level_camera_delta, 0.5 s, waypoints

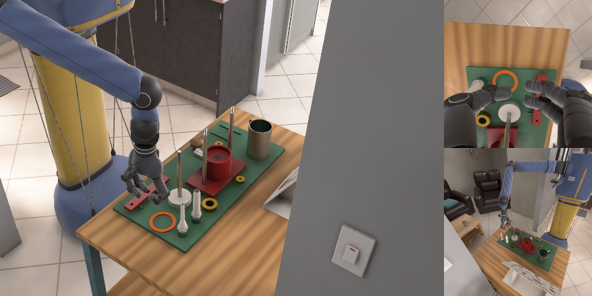R -178 1045 1046, -3 100 0, -81 -2 58, 21, tips 0 -23 159, 15 21 160, -15 21 160. Base. Camera 2030, 3 63 78, 100 -5 0

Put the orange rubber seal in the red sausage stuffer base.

R504569497502426501501t500500500i500500500m500500500 B500500500
